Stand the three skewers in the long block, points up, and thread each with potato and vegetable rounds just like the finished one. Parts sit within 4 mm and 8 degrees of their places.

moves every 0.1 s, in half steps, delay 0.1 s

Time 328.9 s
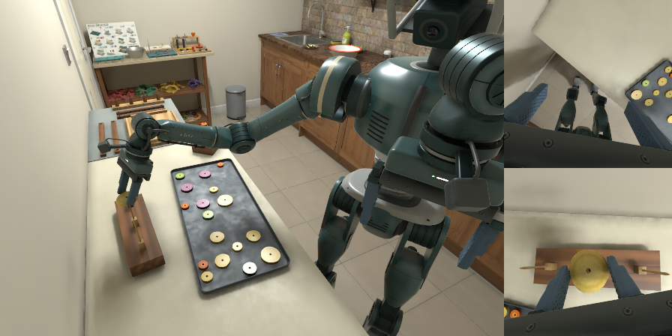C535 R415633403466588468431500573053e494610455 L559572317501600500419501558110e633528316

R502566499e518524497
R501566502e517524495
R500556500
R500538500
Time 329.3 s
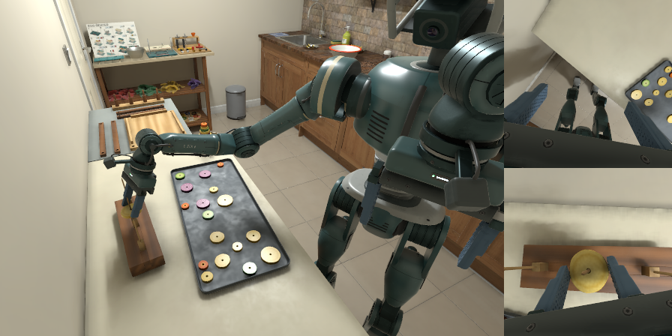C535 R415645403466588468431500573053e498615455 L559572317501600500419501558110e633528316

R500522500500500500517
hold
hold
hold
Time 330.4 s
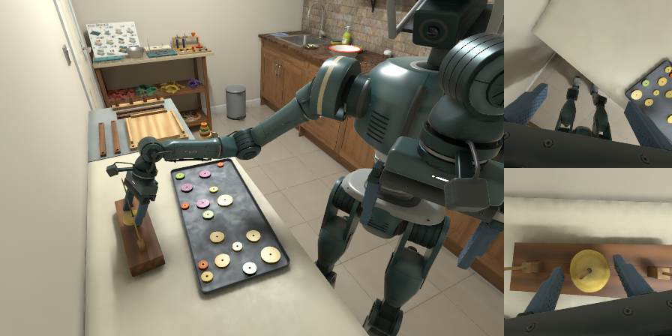C535 R415649403466588468431500573070e498616455 L559572317501600500419501558110e633528316

R501418502e483478498
R503410510
R506420521499500498489
R512458546501500498500
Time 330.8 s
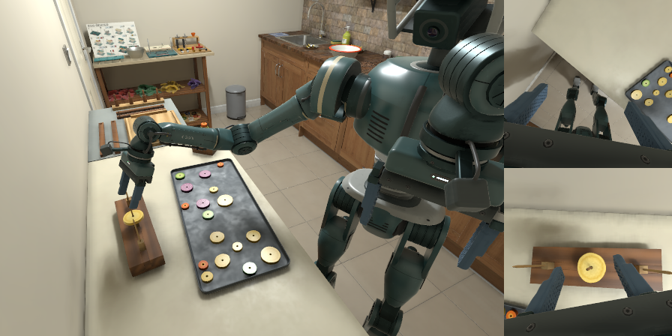C535 R415632404466588468431500573070e495611456 L559572317501600500419501558110e633528316

R518494570503500497500
R524524585503500497500e528522559
R528538590503500497500e538528558
R533546593503500495500e544530559
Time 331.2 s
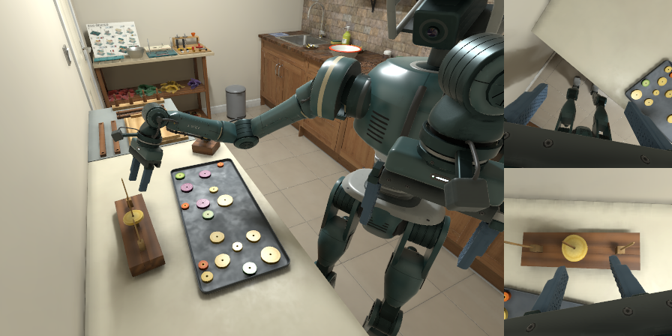C535 R419632419467590470432500573059e497612466 L559572317501600500419500558110e633528316

R536546590503500495500e548526556
R541546586505500495500e551528551
R545544585e556528547
R551546584503500497500e562528546
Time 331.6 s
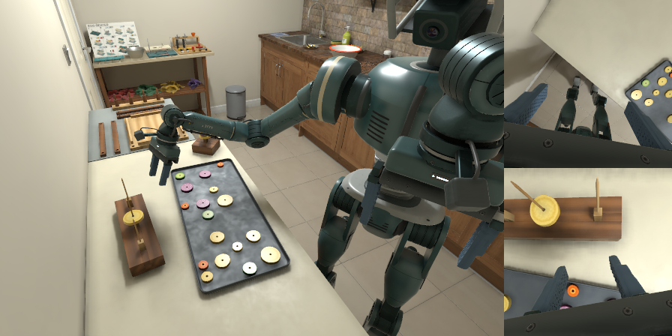C535 R428642438471591472432501573059e507618477 L559572317501600500419500558110e633528316

R552544579503500497500e563524541
R552544573505500495500e561522534
R548542566
R532538543
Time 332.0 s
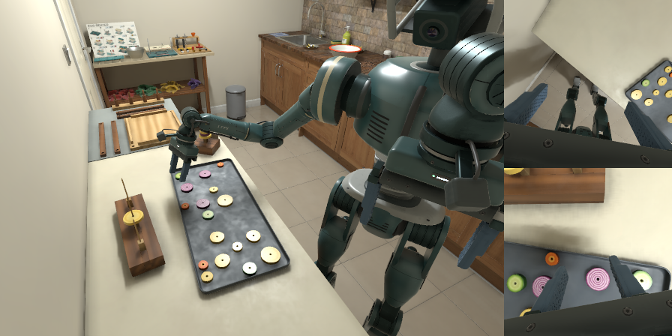C535 R439651455473593474432501573059e521623486 L559572317501600500419500558110e633528316

R515534519502500499500
R503520505
hold
hold
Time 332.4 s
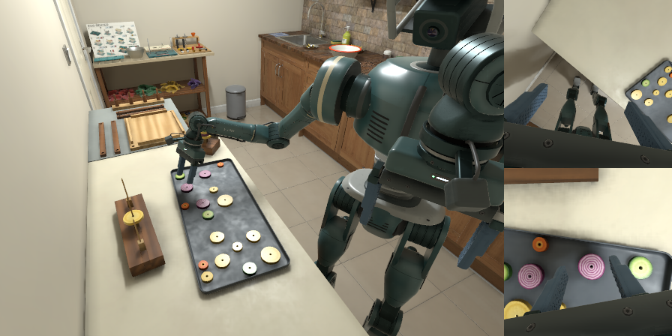C535 R442656459473593474432500573059e527625488 L559572317501600500419501558110e633528316

hold
R500510500
R500524500
R500542500
R498550501500500500497
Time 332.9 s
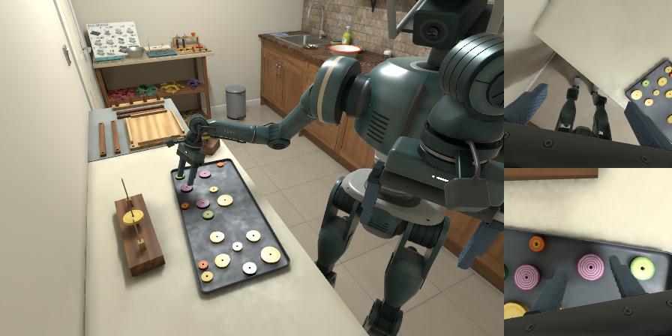C535 R442660459473593474432500573059e527626488 L559572317501600500419501558110e633528316

R498542501
R500528500
R502512499500500500497
R500504500
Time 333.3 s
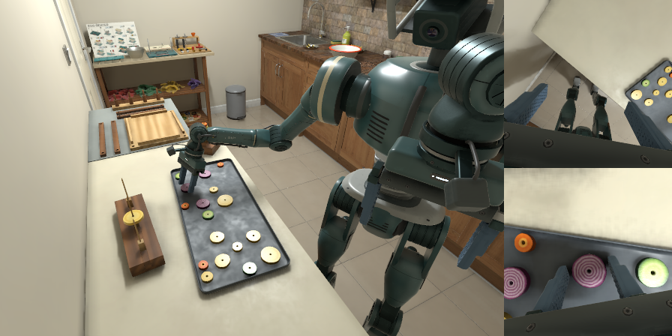C535 R442667459473593474431500573053e529627487 L559572317501600500419501558110e633528316

R500500500500500500497
hold
R500500500500500500497
hold
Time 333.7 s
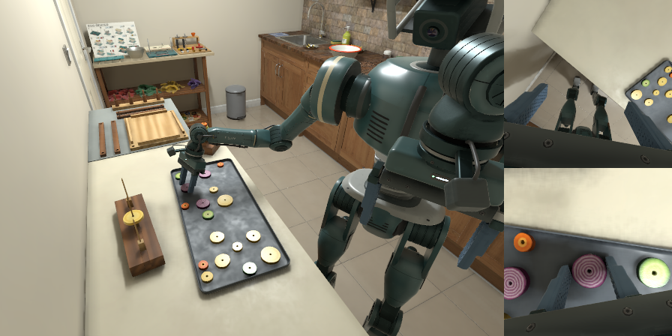C535 R442667459473593474431500573047e529627487 L559572317501600500419501558110e633528316

R500500500500500500497
hold
R500498500500500500497
hold
hold
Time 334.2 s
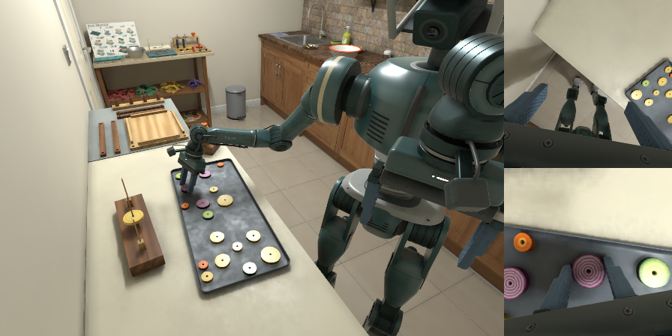C535 R442667459473593474431500573045e529627487 L559572317501600500419501558110e633528316

R500500500500500500497
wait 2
R500486500e497502497
R499468498e493498498
R496440491e482490503
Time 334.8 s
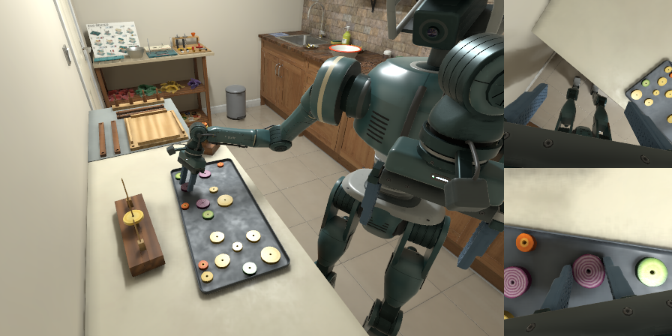C535 R442665459473593474431500573044e529627487 L559572317501600500419501558110e633528316

R492420477e469482502
R485418452e456480491
R479428429e444480477
R474438418e440478468
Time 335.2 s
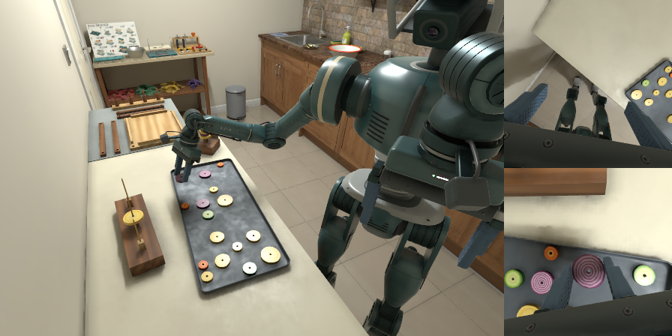C535 R439650452473593474431500573044e523624487 L559572317501600500419501558110e633528316

R472440416e437474465
R472440416e437468465
R471440415e434452476
R467444414e435446472
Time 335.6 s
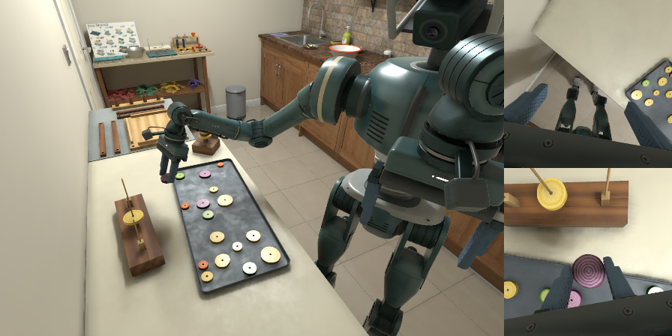C535 R434637434473593475431500573044e510619480 L559572317501600500419501558110e633528316

R463450415e438452454
R456456412e442458437
R450464414e447462423
R444478422e456464419
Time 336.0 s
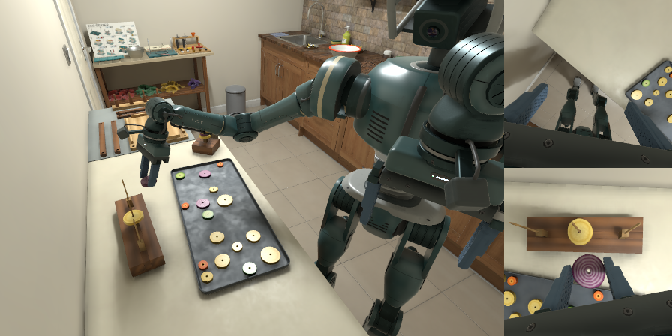C535 R425627416473593475432500573044e497608471 L559572317501600500419501558110e633528316

R445492432e467468422
R459506453
R478516473
R493514487
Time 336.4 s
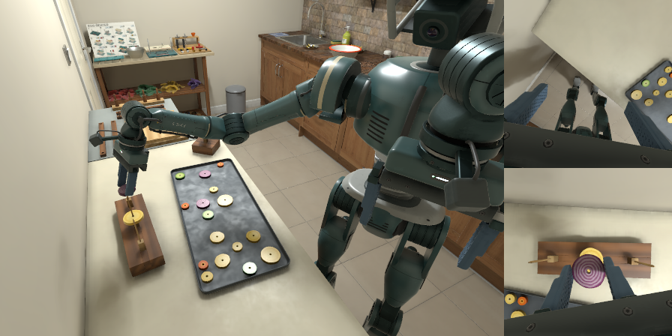C535 R415626404473593475431500573044e489602455 L559572317501600500419501558110e633528316

R497506497500500500500
hold
hold
R502508499
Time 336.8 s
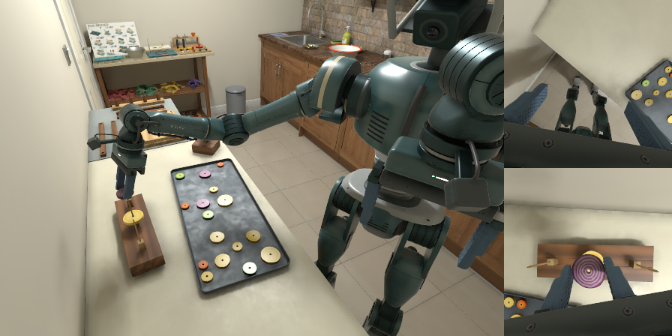C535 R415627403473593475431500573044e489602454 L559572317501600500419501558110e633528316

R502516499
R500520500
R500522500
R500526500
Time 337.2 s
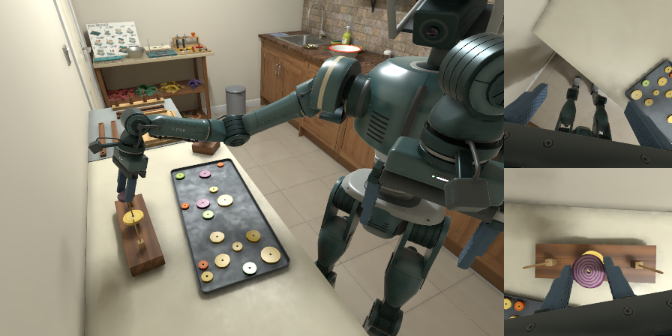C535 R415630403473593475431500573044e490603454 L559572317501600500419501558110e633528316

R500534500
R501554502
R500572500
R502574499
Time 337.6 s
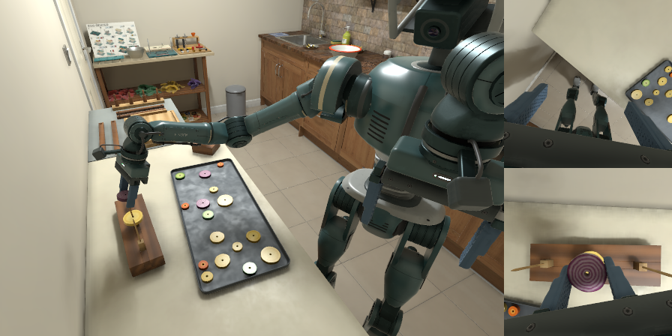C535 R415637403472593474432500573044e491605455 L560572317501600500419500558110e633528316

R502566499
R500540500e509516494
R500520500500500500516
R500508500
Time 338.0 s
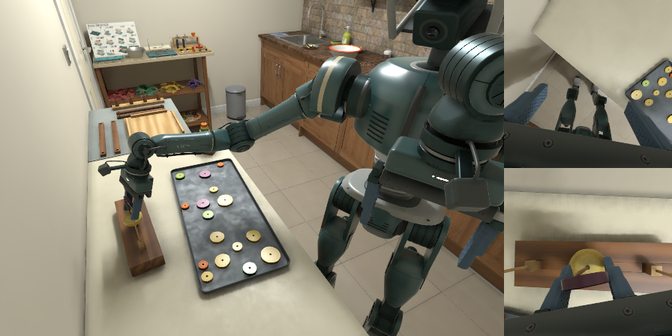C535 R415648403473593475431500573045e493608455 L559572317501600500419501558110e633528316

hold
R500500500
hold
hold
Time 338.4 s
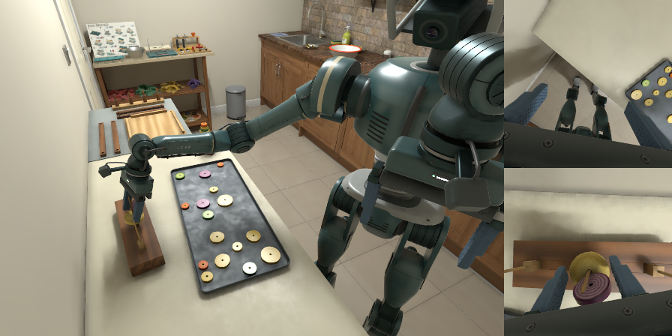C535 R415648403473593475431500573060e493609455 L559572317501600500419501558110e633528316

hold
hold
hold
hold
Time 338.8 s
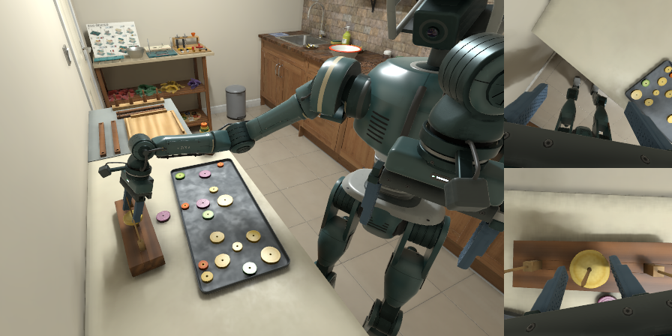C535 R415648403473593475431500573060e493609455 L559572317501600500419501558110e633528316

R500484500
R500466500
R500436500
R501418502
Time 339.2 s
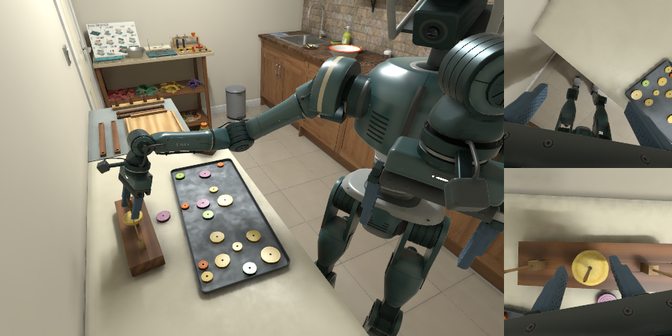C535 R415644403473593475431500573060e493608455 L559572317501600500419501558110e633528316

R505424511
R511452520e498492515
R517500535e513514534
R525542547e528530551
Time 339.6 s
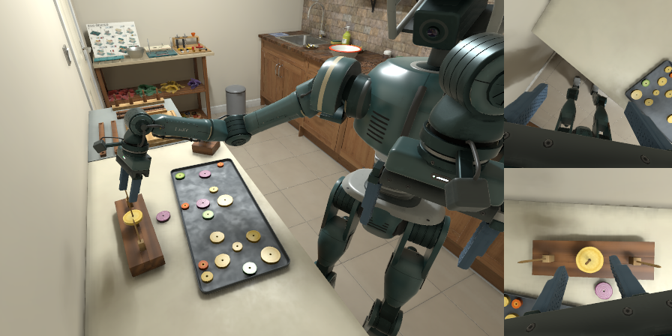C535 R416630406473593475431500573060e491604457 L559572317501600500419501558110e633528316

R535572553e541542562
R540580551e547544562
R545584546e552544557
R544580540e552538546
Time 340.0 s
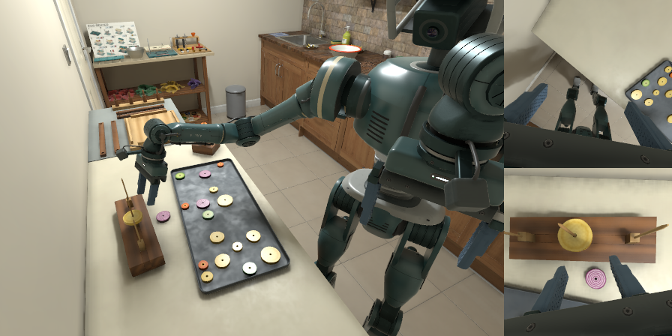C535 R424645417473593475432500573060e498612469 L559572317501600500419500558110e633528316

R530564527e539528529
R514542513
R503524503
R500508500
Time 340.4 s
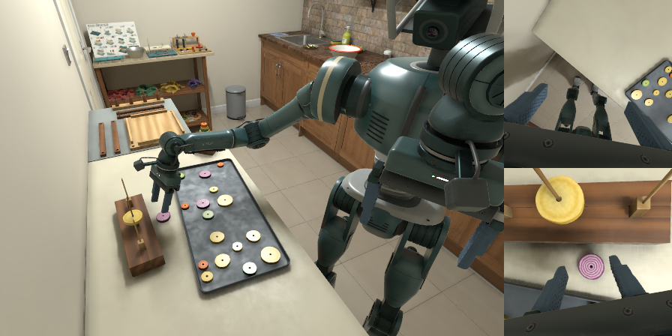C535 R430657422473593474432501573060e506618476 L559572317501600500419501558110e633528316

hold
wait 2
R500510500
R500524500
R501542502
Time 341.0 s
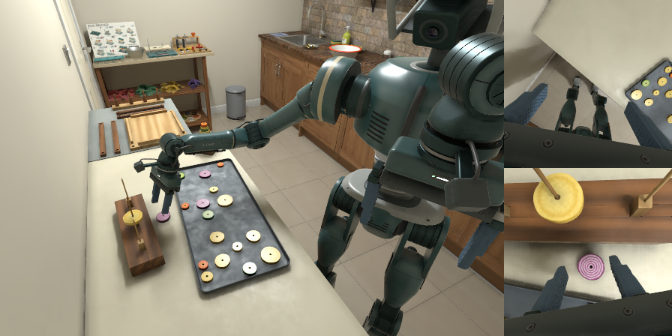C535 R429658422473593474432500573060e506618475 L559572317501600500419501558110e633528316

R501550502500500500497
R501542502
R500526500500500500497
R499512498500500500497
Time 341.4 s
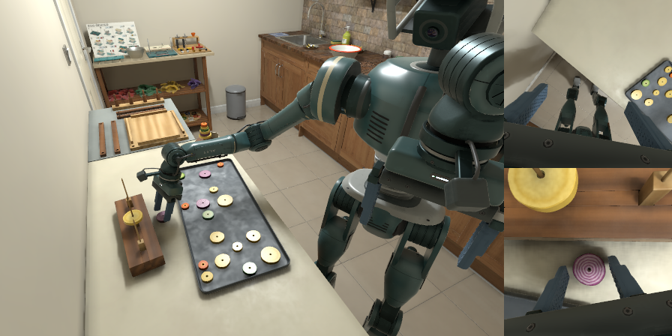C535 R430667422474593475432501573057e508620475 L559572317501600500419501558110e633528316

R500504500500500500497
R500500500500500500497
R500500500500500500497
R500500500500500500497
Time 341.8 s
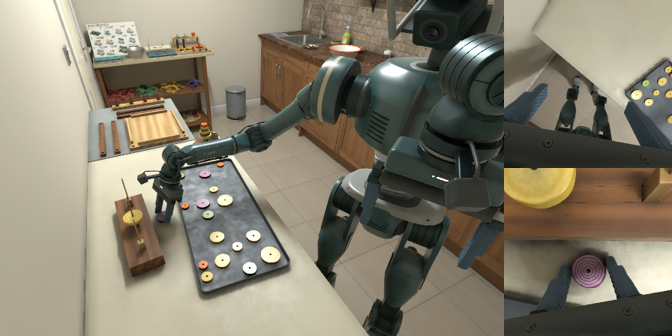C535 R430669422474593475432501573051e508620474 L559572317501600500419501558110e633528316

R500500500500500500497
R500500500500500500497
hold
R500500500500500500497
hold
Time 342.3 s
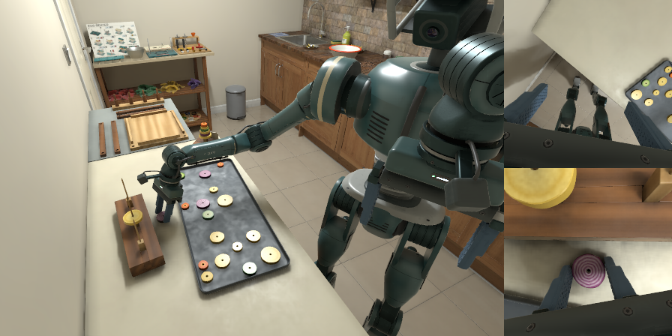C535 R430669422474593475431501573045e508620474 L559572317501600500419501558110e633528316

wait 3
R500486500
R500470500e499496502
R498444499e492490502
R496422493
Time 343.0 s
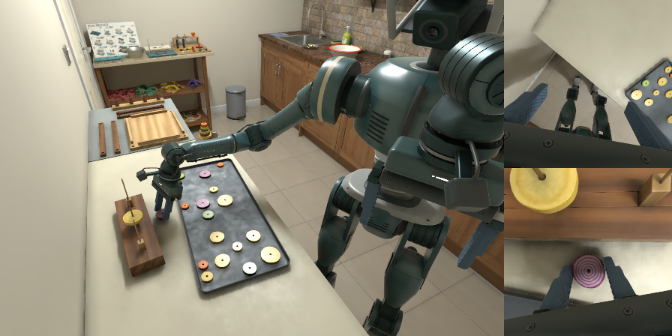C535 R430664422474593475432501573045e508620475 L559572317501600500419501558110e633528316

R488408487
R482404478
R478406473e460464473
R477408467e457464464
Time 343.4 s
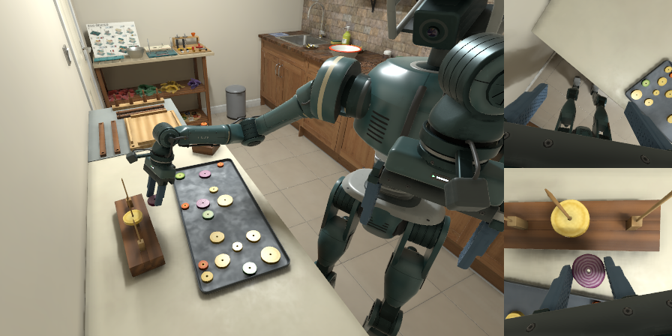C535 R427645418474593475431500573045e502614474 L559572317501600500419501558110e633528316

R471412460e455458454
R465420455e455454446
R461444453e463460439
R462470452
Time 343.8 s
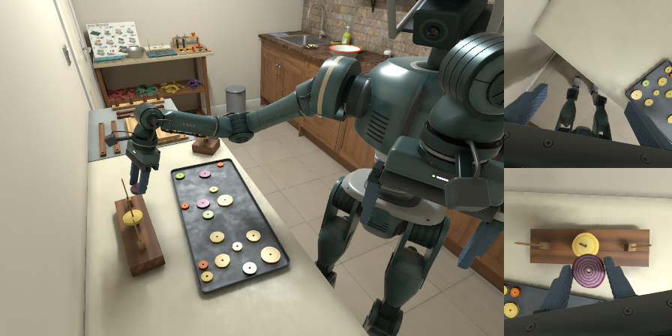C535 R420628410474593475431500573045e493605464 L559572317501600500419501558110e633528316

R472496464
R484510477
R494512491
hold
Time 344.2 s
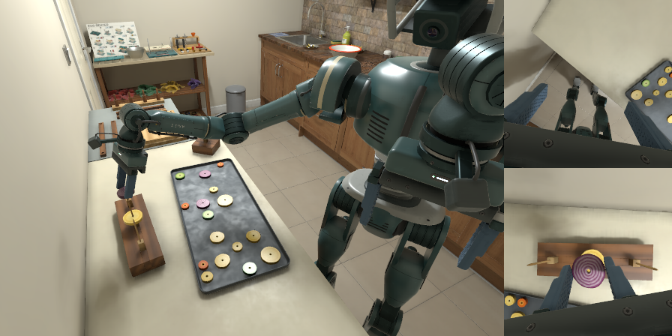C535 R415627403474593475431500573045e489601455 L559572317501600500419501558110e633528316

hold
hold
R500508500
R500514500
R500518500
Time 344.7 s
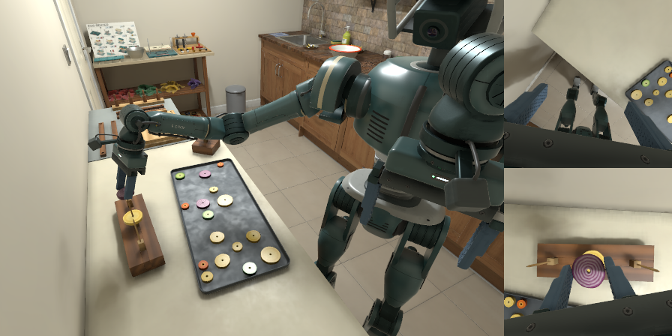C535 R415628403473593475431500573045e489601455 L559572317501600500419501558110e633528316

R500516500
hold
hold
hold
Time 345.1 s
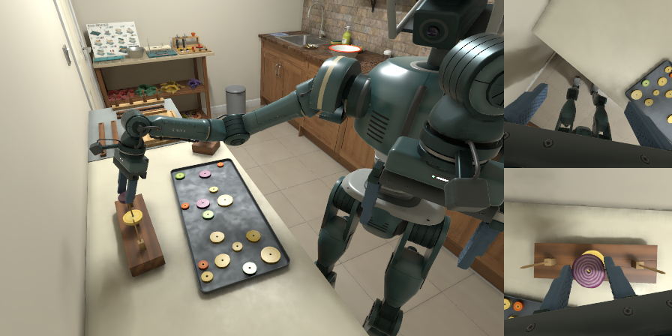C535 R415631403474593475431500573045e490602455 L559572317501600500419501558110e633528316

R500508500
R500522500
R500544500
R500560500
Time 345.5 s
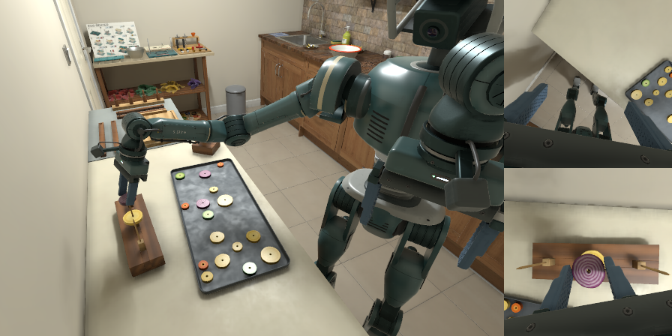C535 R415634403474593475431500573045e490603455 L559572317501600500419501558110e633528316

R500564500
R501560502e513524494
R501542502e509518494
R500524500500500500515
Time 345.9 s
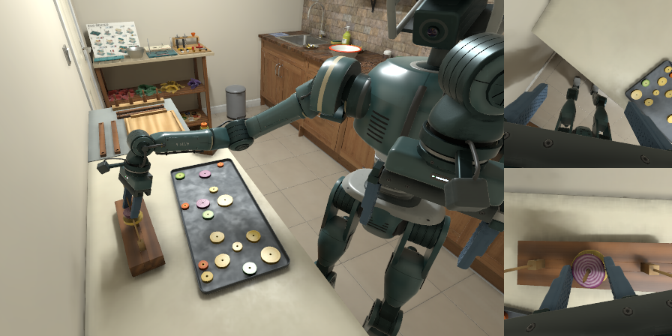C535 R415647403474593475431500573045e493607455 L559572317501600500419501558110e633528316

R500508500
hold
hold
hold
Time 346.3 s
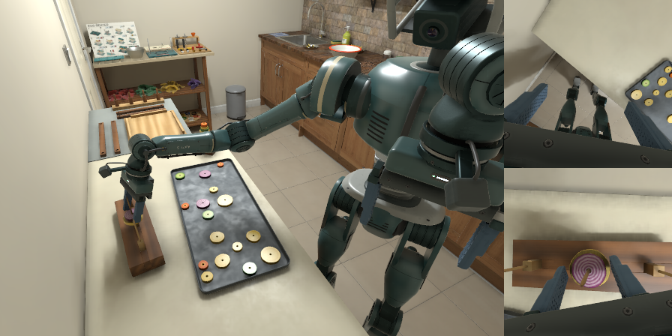C535 R415649403474593475431500573060e493609455 L559572317501600500419501558110e633528316

hold
R500482500
R500462500
R500430500
R504410499
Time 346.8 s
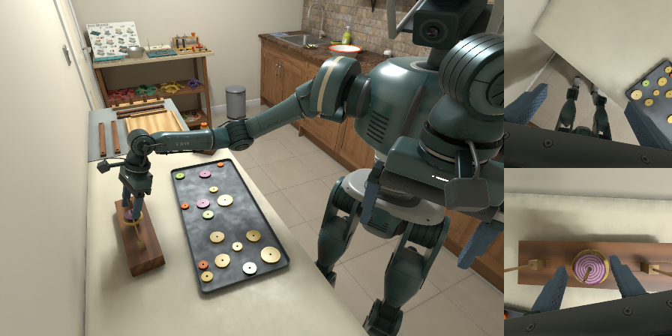C535 R415644403474593475431500573060e493607455 L559572317501600500419501558110e633528316

R524416498
R549446497e505506519
R576490497e525534533
R595526493500500500496e540550543
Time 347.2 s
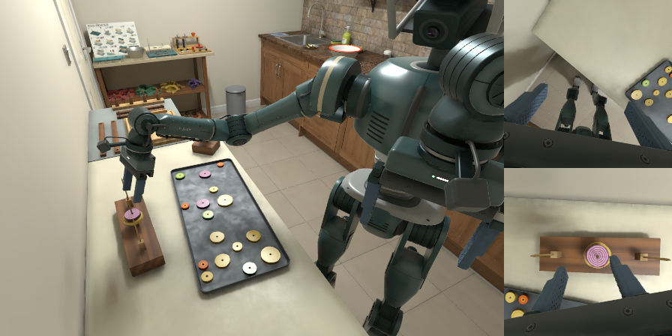C535 R422628403473593475431500573060e491604458 L559572317501600500419501558110e633528316

R605546491e548554547
R606550493e551552542
R606550493e553548538
R608552492e556546533
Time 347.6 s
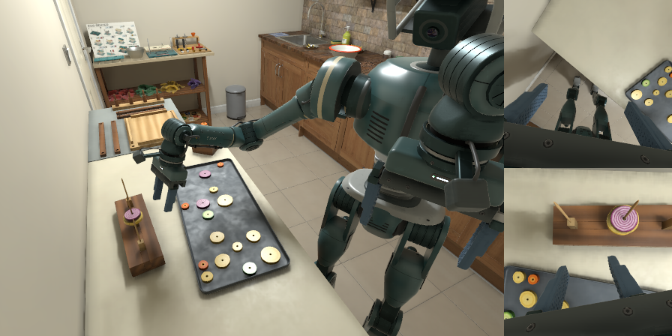C535 R444637401473593475431500573056e500615467 L559572317501600500419501558110e633528316

R608552492e558542530
R604550493e557538528
R600548494e556534524
R592546494
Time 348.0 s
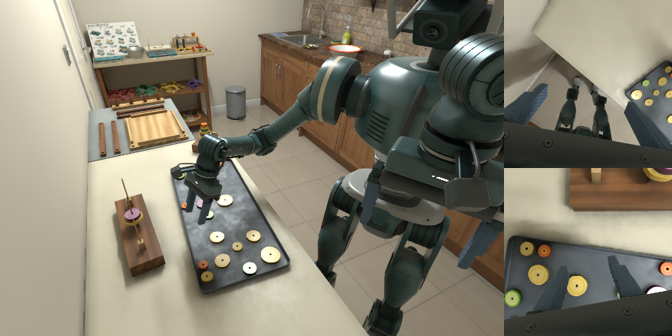C535 R466647400473593474432500573056e513624474 L559572317501600500419501558110e633528316

R563542496
R531536498
R510522499
hold
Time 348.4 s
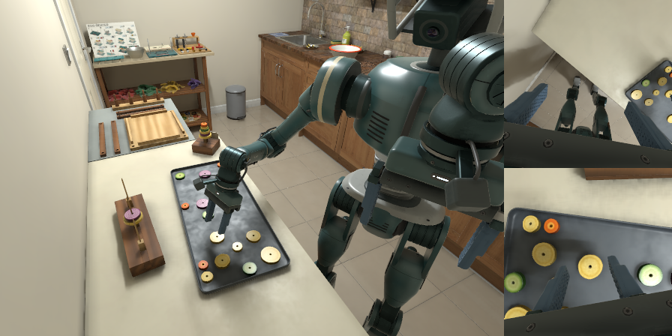C535 R478656399474593474431501573056e521628478 L559572317501600500419501558110e633528316

hold
R500500500
R500502500
R500512500
R500524500
R498540501
